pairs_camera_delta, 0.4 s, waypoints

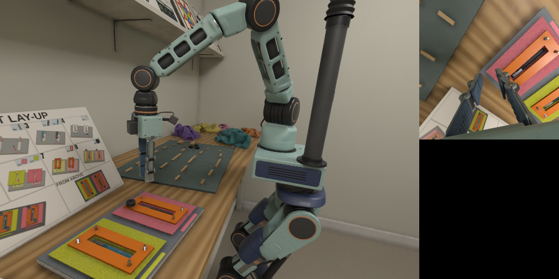R -195 103 647, -7 97 24, 61 23 -76, 33. Base. Camera 359, 6 -97 -24

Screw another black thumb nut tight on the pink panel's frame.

position x=+28 y=-34 z=+141 rotation rx=+1.8 ry=-22.8 rz=-6.2
